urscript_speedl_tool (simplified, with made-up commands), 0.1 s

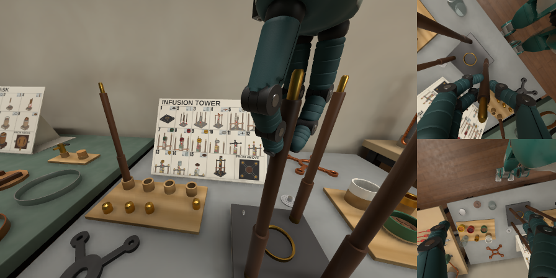R 329 -91 -37, 1 100 0, -96 1 27, 126, tips 0 -75 146, 12 74 147, -12 74 147. L 70 51 128, 1 100 0, -78 1 -63, 2, tips 0 11 145, 12 -13 147, -12 -3 144. Base. Head 15 23. Camera 1073, 0 39 92, 100 0 0

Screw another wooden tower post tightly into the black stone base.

right: speedl(in_tool([0.000, 0.000, 0.000, 0.00, 0.00, 0.00]), a=5)
right: rq_move(0)
right: set_thumb([0.000, 0.000, 0.000])
right: set_index([0.000, 0.000, 0.000])
right: set_middle([0.000, 0.000, 0.000])
left: speedl(in_tool([-0.012, 0.006, 0.001, -0.06, 0.03, 1.97]), a=5)
left: rq_move(255)
left: set_thumb([0.000, -0.013, -0.001])
left: set_index([0.000, 0.000, 0.000])
left: set_middle([0.000, 0.000, 0.000])
set_base([0.000, 0.000, 0.00])
set_head([0.00, 0.00])
